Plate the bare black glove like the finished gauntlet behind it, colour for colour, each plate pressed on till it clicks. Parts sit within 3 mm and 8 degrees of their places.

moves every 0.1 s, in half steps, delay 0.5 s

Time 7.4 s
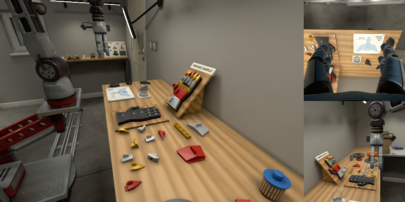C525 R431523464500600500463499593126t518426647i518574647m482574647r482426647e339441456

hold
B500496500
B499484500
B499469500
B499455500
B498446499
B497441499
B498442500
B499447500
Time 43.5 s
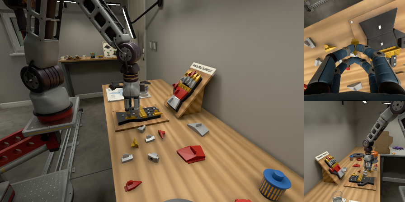C525 R484578393500600499493501600000t518495646i518510647m482504645r482495645e419450408

R535514538500490498500
R520522521
R509516507
R502510502502500500500
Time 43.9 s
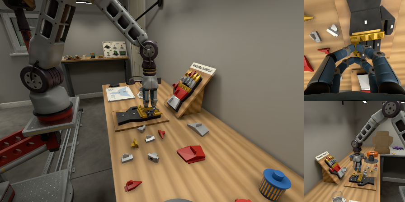C525 R502578412499600500473500596000t518495646i518510647m482504645r482495645e431456415

hold
hold
hold
hold
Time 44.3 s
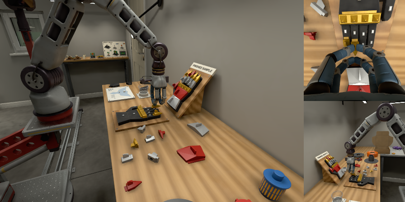C525 R509581419500600500467500594000t518495646i518510647m482504645r482495645e436459417

hold
R502508498504500500500
R502516494506502498500
R502518494506502498500
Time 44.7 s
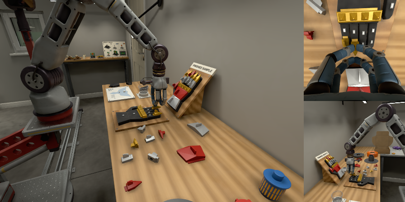C525 R509582419500600501467500594000t518495646i518510647m482504645r482495645e436459417

R500512498
R500512500
R498510500
R500510500
R500508500t500530480i500454465
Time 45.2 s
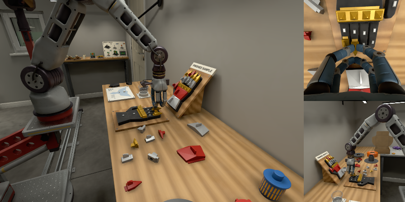C525 R509584419501600504468497595000t518495646i518510647m482504645r482495645e437460416

R500506500
hold
hold
R498512500
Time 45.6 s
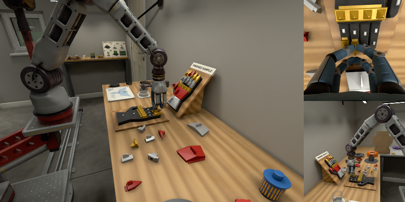C525 R509586419502600504468497595000t518495646i518510647m482504645r482495645e438461416

R498522500
R498528500
R498532500t500530479i500455467
R498532500
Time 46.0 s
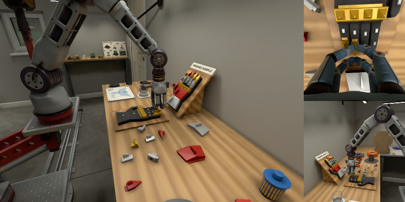C525 R509587419501600504468496595000t518495646i518510647m482504645r482495645e438461416

R498534500
hold
hold
R498524500
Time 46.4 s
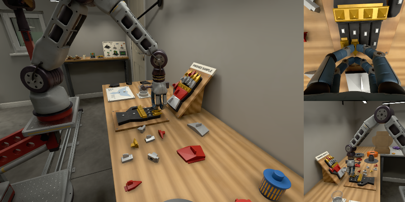C525 R509587419501600504468496595000t518495646i518510646m482504645r482495645e439462416

R498514500
R498506500
R498500500
R498498500
R498498500
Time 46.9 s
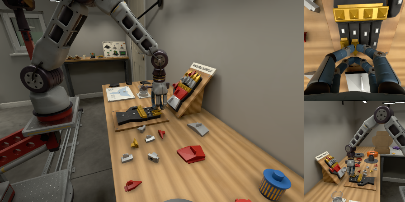C525 R509588419500600504468496595000t518496645i518510646m482504645r482495645e439462416

R498496500
hold
R498496500
hold
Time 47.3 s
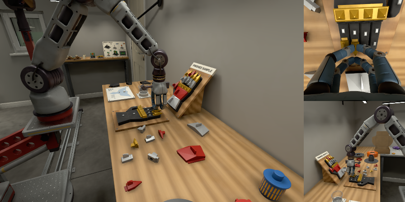C525 R509587419501600504468496595000t518496646i518510646m482504645r482495645e439461416

hold
Rt500517491i500474487m500477487r500522487
Rt500501500i500499500m500499500r500501500
Rt500499500i500501500m500501500r500499500
hold
Rt500500499i500500499m500500499r500500499
Rt500500499i500500499m500500499
Rt500496499i500504499m500504500r500497500
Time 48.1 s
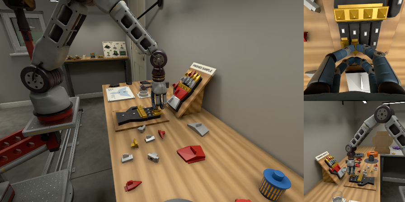C525 R509587419502600504468497595000t518495646i518511647m482505646r482495645e438461416

Rt500494499m500505500r500496500
Rt500495500i500503500m500505501r500495501
Ri500500501
R500488498t500495502i500502501m500505501r500495501
R500466496t501494501i500501500
R497458480t501496501
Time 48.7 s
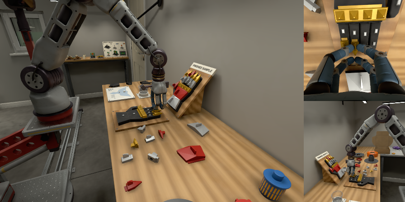C525 R509587419501600504468497595008t518490646i518514646m482509646r482491645e438461416

R491468457498498500500t500499500r500498500
R485484427t500501500
R479494401498496502500
R475500383
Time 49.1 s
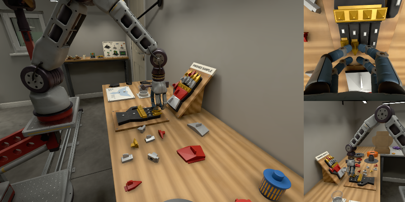C525 R509585419501600504468496595016t518485647i518517647m482514647r482486646e436460416

R475502377498496500500i500499500
R473500376498496500500
R473500376498496500500
R473500376498496500500
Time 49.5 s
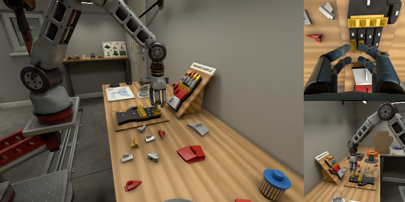C525 R507579407501600503467497594018t519483647i518517647m482516647r482484647e432457410

R473500376496494500500
R473500376496494502500
R473500376
R473500376498496500500
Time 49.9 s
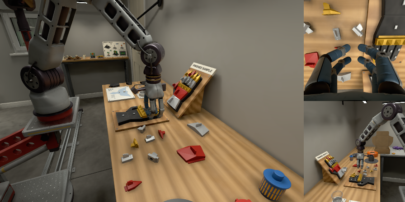C525 R501579381501600503464497593017t519483647i518516646m482516647r482484647e430457398

R473500376496496500500
R476504385496496500500
R479514403
R487526431498498500500
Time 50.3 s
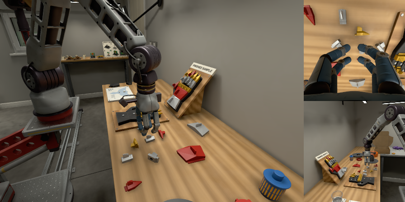C525 R495579355500600502460498592017t519483647i518516646m482516647r482484647e428459386

R493538464
R497534488
R498518496
R500506498
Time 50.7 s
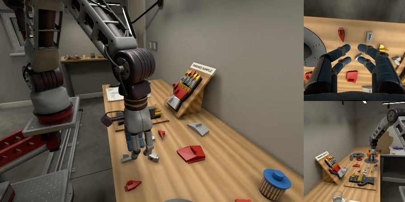C525 R490580329500600501458499591017t519483647i518516646m482516647r482484647e427464374

hold
hold
hold
hold
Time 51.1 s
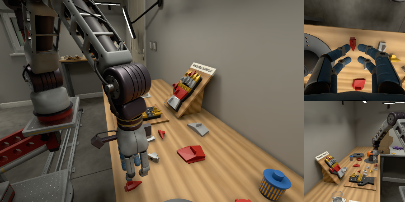C525 R488586322500600500457500590017t519483647i518516646m482516647r482484647e429467370

hold
R500500502
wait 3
R504508500500498500500
R508516497
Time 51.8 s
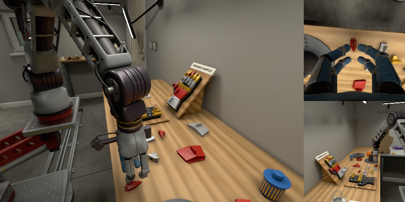C525 R488586322500600500457500590017t519483647i518516646m482516647r482484647e429467370

R506522498500498500500
R502522500
R500522500
R500522500t500502500i500499500m500497500r500502500
R500516500t500505500i500495500m500494500r500505500
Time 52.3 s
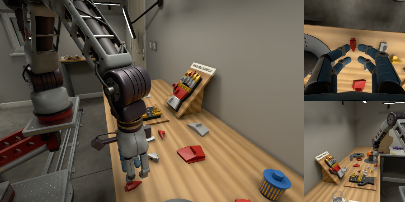C525 R489588322500600500456500590017t519483647i518516646m482516647r482484647e431468369

R500510500t500505500
R500504500t500505500i500495500m500494500r500505500
Rt500505500i500495500m500494500r500505500
Rt500505500i500495500m500494500r500505500
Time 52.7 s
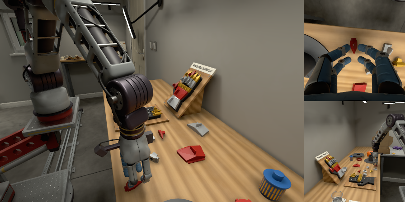C525 R489592322500600500456500590017t519483647i518516646m482516647r482484647e432471368

Rt500501500i500499500r500505500
Rt500502499i500497499m500497499r500502499
Rt500514493i500480490m500481489r500518490
R500496500t500526485i500465478m500466476r500533478
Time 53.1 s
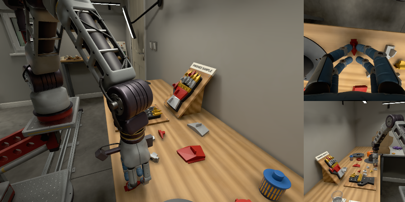C525 R489594322500600500456500590006t519490647i518511647m482510647r482489647e433471368

R500474502t500532478i500457466m500458465r500541467
R503448508t500531479i500457467m500460467r500540469
R506430532500502500500m500460467
R510430559
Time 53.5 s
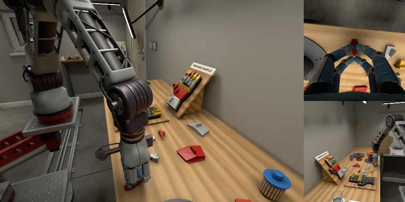C525 R489594322500600500456500590003t519491647i518510647m482506647r482492647e433471368

R517448593500504500500
R521472617
R524490631500504500500
R524498633500504500500
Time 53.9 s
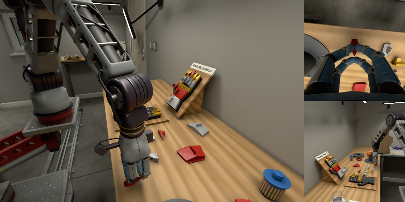C525 R490587323500600500456500590000t519494646i518509646m482504646r482494645e430466372

R524502633502504500500
R524500633502504500500
R524500631502506500500
R524500631
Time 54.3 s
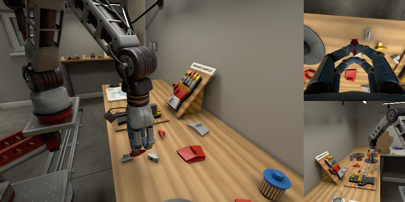C525 R493577344500600499458501591000t519494646i518509646m482504646r482494645e427459386

R524500631500504500500
R524500633500504500500
R522500631502504498500
R521500629502504498500
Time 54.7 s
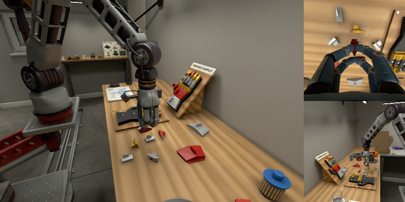C525 R498577373500600499461501592000t519494646i518509646m482504646r482494645e428456399

R520502615
R517504595502502500500
R510512561502502500500
R504524534
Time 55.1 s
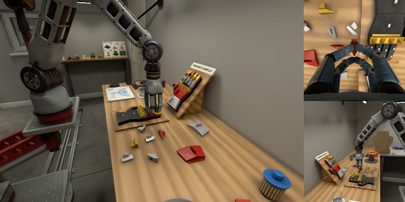C525 R503577401500600499465501593000t519494646i518509646m482504646r482494645e430456411

R503520514
R500508506
R500502502
hold
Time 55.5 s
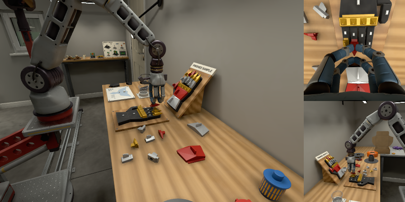C525 R507578423501600499467501594000t519494646i518509646m482504646r482494645e433457420

hold
hold
hold
R500508498504496500500
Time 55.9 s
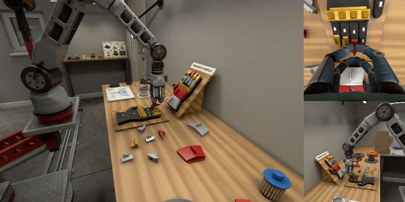C525 R508581426501600499467501594000t519494646i518509646m482504646r482494645e435459421

R500516496506494500500
R500518496504496500500
R500514500
R500512500
R500510500
R500508500
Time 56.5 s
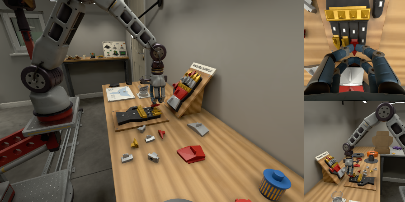C525 R508582426501600501465499594000t519494646i518509646m482504646r482494645e435459420

R500508500t499529480i500457466
R500506500
hold
hold
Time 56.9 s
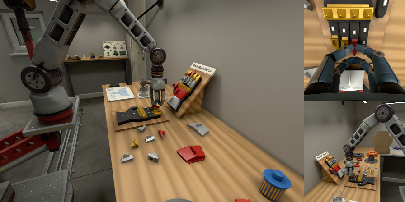C525 R508586426501600502464498593000t519494646i518509646m482504646r482494645e437460420

R500512500
R500522500
R500526500
R498530500t500530480i500458469
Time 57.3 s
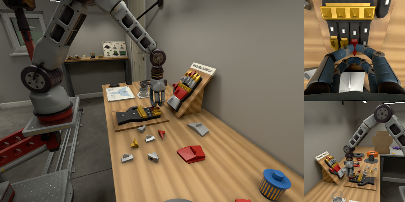C525 R508587426501600502464498593000t518494646i518508646m482504646r482494645e437461420

R498530500
R498532500
hold
hold
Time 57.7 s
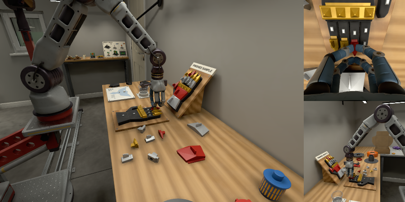C525 R508587426501600502464498593000t518494645i518508645m482504646r482494645e438461420

R498522500
R498512500
R498506500
R498500500
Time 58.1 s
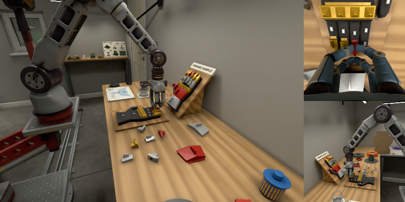C525 R508588426500600502464498593000t518494645i518509645m482504646r482494645e439461420

R498498500
R498496500
hold
R500494500
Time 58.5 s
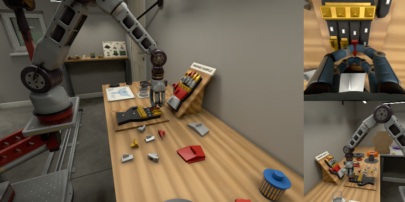C525 R508587426500600502464498593000t518494645i518509645m482504646r482494645e438461420

hold
hold
Rt500523486i500466478m500467477r500532479
Rt500508496i500487494m500488494r500512494
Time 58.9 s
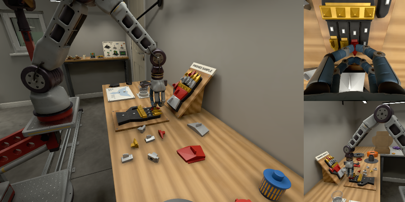C525 R508587426501600502464498593000t518494645i518509646m482504646r482494645e438461420

Rt500499500i500500501m500500501r500501500
Ri500501500m500501500r500499500
R500498500t500500499
Rt500500499i500500499m500500499r500500499
Rt500498499i500502499m500502499r500498499
Rt500497500
Rt500498500
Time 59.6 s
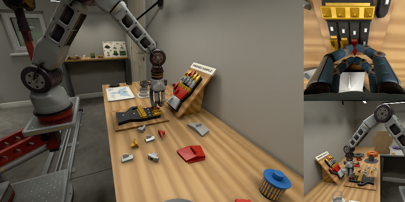C525 R508586426501600502464498593004t518491646i518511647m482506647r482492646e437460420

Rt500499501m500505500r500497501
R500496500t500497501i500502501m500507501r500495501
R500478496500508500500t500495501i500503501m500508501r500494501
R499458490502520498500
R498458468502544494500i500502500
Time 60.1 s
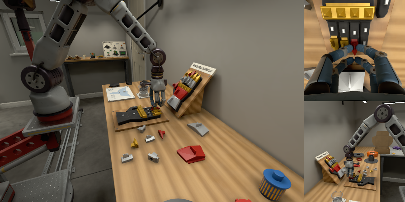C525 R508586426501600502464498593008t518489645i518513646m482508646r482490645e437460420

R494472444501566492500
R491486430499580490500
R489494429499586490500
R489498433497586490500
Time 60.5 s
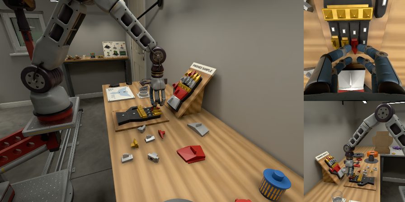C525 R508582425502600502470498595015t518484646i518515647m482515647r482485646e434458419

R487498435495588490500
R486498441493588492500
R486498443491588493500
R484500445490588495500
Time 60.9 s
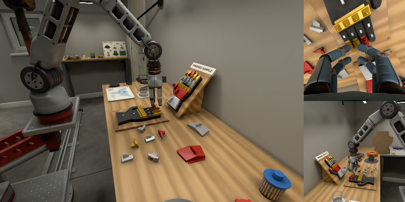C525 R506578412509600500525498597017t518484646i518516646m482516647r482484646e428454414

R484498447490588495500
R484498449490588497500
R484500451490590499500
R484500451488590501500
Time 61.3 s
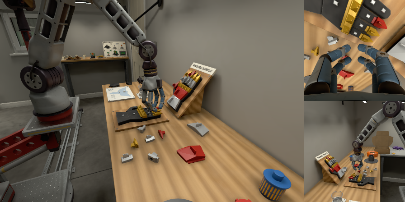C525 R503577398511599488578499563017t518484646i518516646m482516647r482484646e426453411

R486498451488588501500
R486498449490588503500
R486502449490588505500
R488510447492588507500
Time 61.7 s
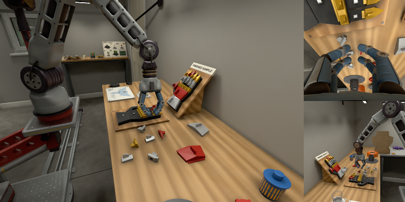C525 R499577387501597476600499503017t518484646i518516646m482516647r482484646e428454410

R490520451493582509500
R492532467494566506500
R495536486496546504500
R498526494498524502500
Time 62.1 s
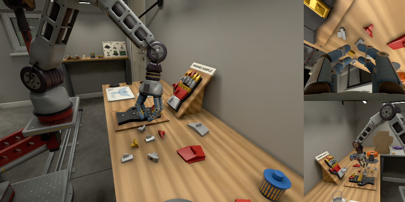C525 R496577376482595474581500442017t518484646i518516646m482517647r482484646e434459405

hold
R500502500500502500500
hold
hold
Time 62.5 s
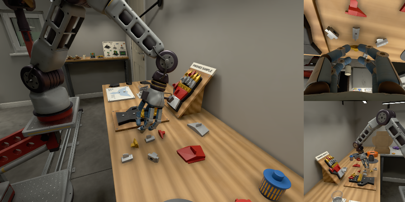C525 R494583369467593484544500410017t518484646i518516646m482517647r482484646e442466398

hold
R506506500500496500500
R510514499
R508522501500496500500
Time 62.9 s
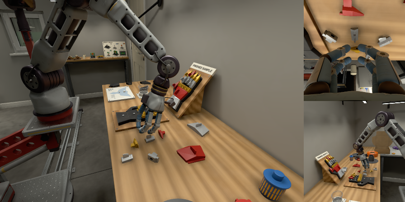C525 R494584369466593485540500408017t518484646i518516646m482517647r482484646e444467397

R504522500
R500522500
R500522500t500501500i500499500m500498500r500501500
R500516500t500504500i500495500m500495500r500504500
R500510500t500504500m500495500
